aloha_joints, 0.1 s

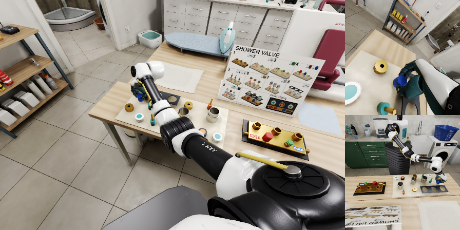R joints 50 0 58 17 -73 -29, 679 -182 61, 0 -1 -100, 88 48 0, 24, tips 15 28 124, 23 67 125, 6 68 125, -10 41 57, -21 41 52. Torso joints 335. Base. Camera 83 -41 630, 54 -32 -78, -48 -88 2
[0.876, 0.002, 1.009, 0.302, -1.266, -0.508, 0.25, 0.015, 0.028, 0.124, 0.023, 0.067, 0.125, 0.006, 0.068, 0.125, -0.010, 0.041, 0.057, -0.021, 0.041, 0.052, 0.335, 0.000, 0.000, 0.000]

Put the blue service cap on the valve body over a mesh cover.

[0.900, 0.038, 1.126, 0.349, -1.423, -0.506, 0.10, 0.016, 0.050, 0.117, 0.022, 0.055, 0.122, 0.005, 0.057, 0.121, -0.010, 0.042, 0.056, -0.021, 0.041, 0.052, 0.335, 0.000, 0.000, 0.001]
